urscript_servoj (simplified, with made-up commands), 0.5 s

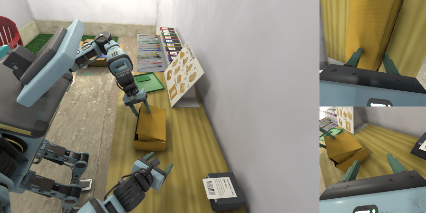R joints 127 64 -95 105 -65 29 -27, 614 -215 977, 54 71 -45, 80 -60 1, 79. L joints 148 32 -107 109 -90 63 -18, 549 76 956, 39 -20 -90, -91 8 -41, 60. Torso joints 328. Base. Camera 533 -545 1582, 12 72 -68, 99 -10 7
right: servoj([2.2222, 1.1220, -1.6507, 1.8286, -1.1310, 0.5017, -0.4668])
right: rq_move(71)
left: servoj([2.5808, 0.5503, -1.8624, 1.9008, -1.5793, 1.1031, -0.3185])
left: rq_move(115)
set_torso([0.328])
set_base([0.000, 0.000, 0.0000])

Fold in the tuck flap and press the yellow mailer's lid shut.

right: servoj([2.0698, 1.0967, -1.5179, 1.4432, -0.5762, 0.6518, -0.3334])
right: rq_move(124)
left: servoj([2.5074, 0.4648, -1.8209, 1.6306, -1.1801, 1.3112, -0.5756])
left: rq_move(99)
set_base([0.000, 0.000, -0.0003])
